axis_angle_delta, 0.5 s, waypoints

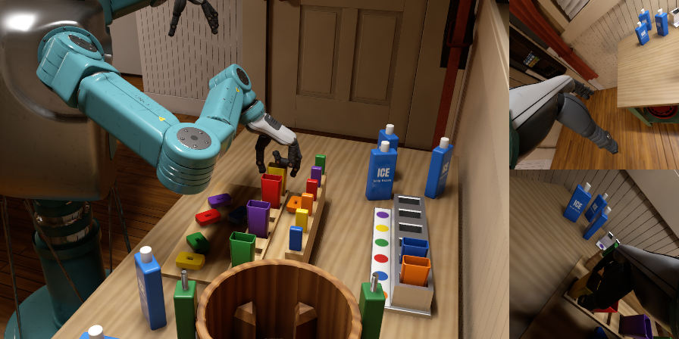R 506 -259 84, 0 0 -100, 86 -51 0, 36, tips 15 12 124, 15 82 125, 6 44 74. L 398 173 304, 0 0 -100, -100 0 0, 96, tips 15 12 123, 21 -106 124, 4 -106 125. Base. Camera 184 -1203 628, 24 84 -48, 96 -27 0

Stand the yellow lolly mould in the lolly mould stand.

right position: 0.0 0.0 0.0; gripper: 2.3; thumb: 0.0 0.8 0.0; index: 0.0 -1.1 0.0; middle: 0.0 0.0 0.0
left position: 0.0 0.0 0.0
